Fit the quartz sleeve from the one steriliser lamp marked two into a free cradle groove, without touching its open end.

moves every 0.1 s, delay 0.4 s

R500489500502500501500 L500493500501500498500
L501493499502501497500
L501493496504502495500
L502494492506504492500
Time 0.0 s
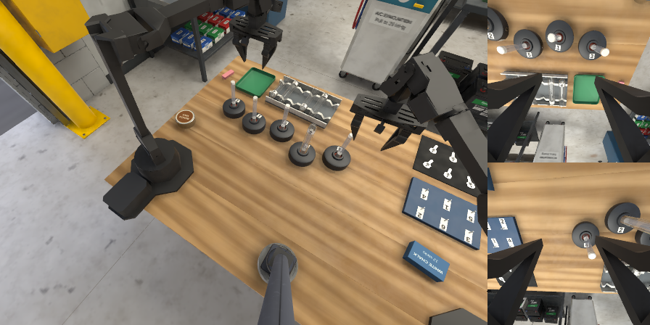C558 R576614338501600498415501553066 L505605407499600499416499554066

L503492486509506488500
L506493480511509485500
L508495476513510482500
L510498473514512480500
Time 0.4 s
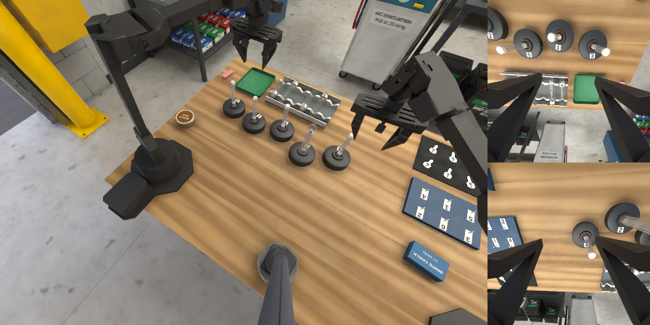C558 R576613337501600498415501553066 L505606406500600500416500554066

L511501471514512479500
L511503471514512479500
L512506470513512479500
L513507471513513479500
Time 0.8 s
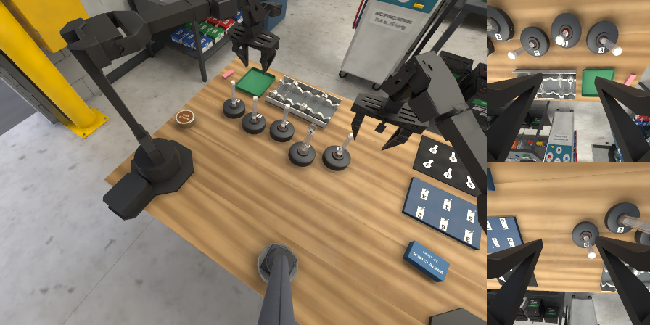C558 R576613337501600498415501553066 L507607401514599510421505562066

L514508471513513479500
L515509472513512479500
L516509472512512478500
L516510472512512478500
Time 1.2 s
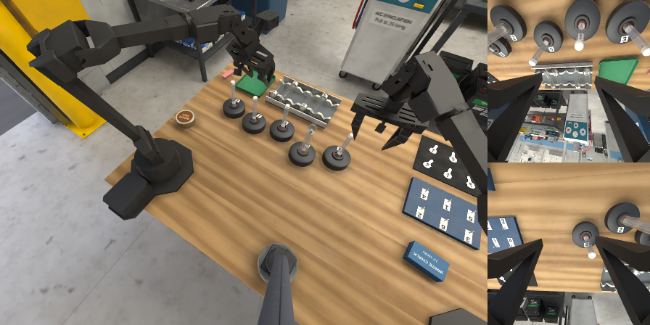C558 R576613337501600498415501553066 L510611392535591520432511573066

L516510472512512478500
L517510472512512478500
L519511472512512478500
L521511473512512477500
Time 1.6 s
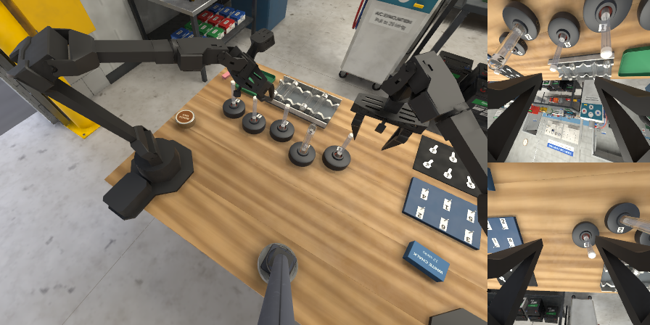C558 R576613337501600498415501553066 L515616383556579524445514583066

L523513474512511478500
L523516476511510478500
L525515473511510478500
L526515472509509477500
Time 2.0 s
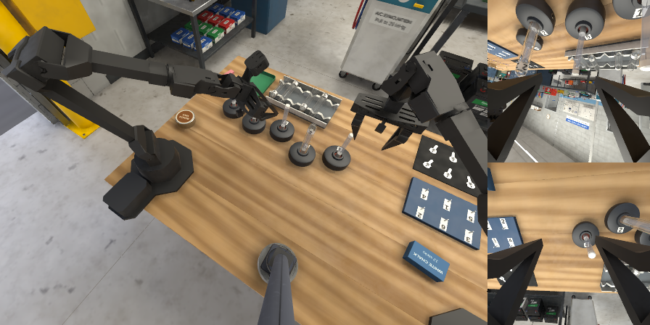C558 R576613338501600498415501553066 L520621374576561524460514591066

L527514474510508477500
L527512477509507478500
L526510481508506479500
L523506486507504482500
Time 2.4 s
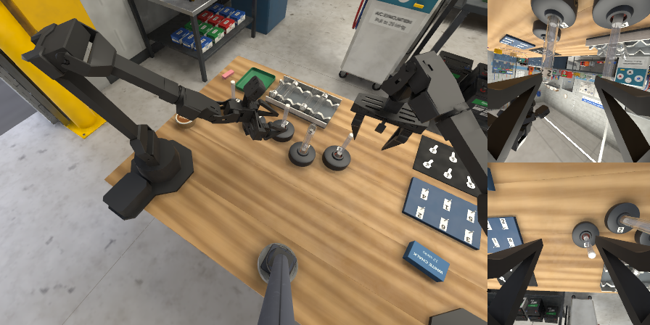C558 R576613338501600498415501553066 L528627366590539520474510596066

L521500490505503485500
L517497493504501488500
L512496495503501491500
L509495498
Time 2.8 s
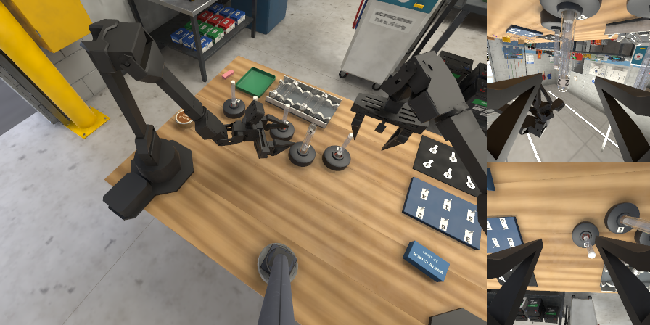C558 R576613338501600498415501553066 L536632358597517515484505599066

hold
hold
hold
hold
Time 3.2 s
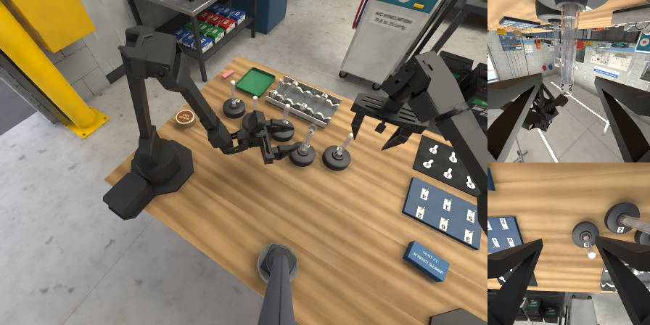C558 R576613338501600498415501553066 L540634356599506513487502599066

L507495500500501496500
L513495501499501495495
L522496502499502494500
L528496504499502493486
L530495504
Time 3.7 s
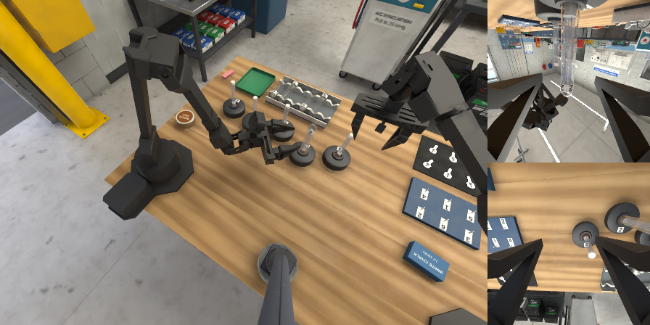C558 R576613338501600498415501553066 L540634356599505513487502599066

L527495504499501496486
L521494503500500497500
L516495503
hold
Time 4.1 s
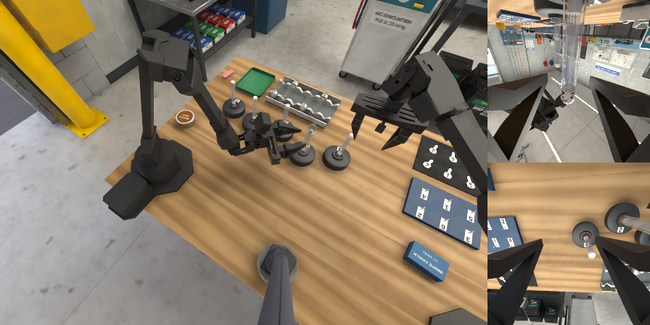C558 R576613338501600498415501553066 L546634356599501511489504599051

hold
L504494502
hold
hold
